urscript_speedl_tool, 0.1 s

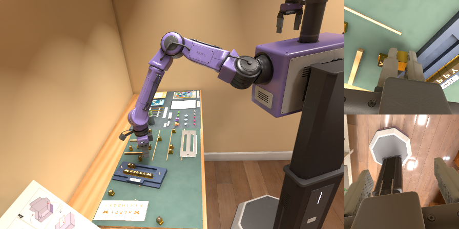R 581 231 1167, 0 100 0, 96 0 27, 94. L -200 658 782, 0 100 0, 17 0 -99, 15. Base. Camera 729, -6 50 86, 99 11 0

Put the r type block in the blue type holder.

speedl(in_tool([0.000, 0.000, 0.000, 0.00, 0.00, 0.00]), a=5) # right
rq_move(0) # right
speedl(in_tool([0.135, 0.157, -0.002, 0.01, -0.01, -0.75]), a=5) # left
rq_move(255) # left
set_base([0.000, 0.000, 0.00])
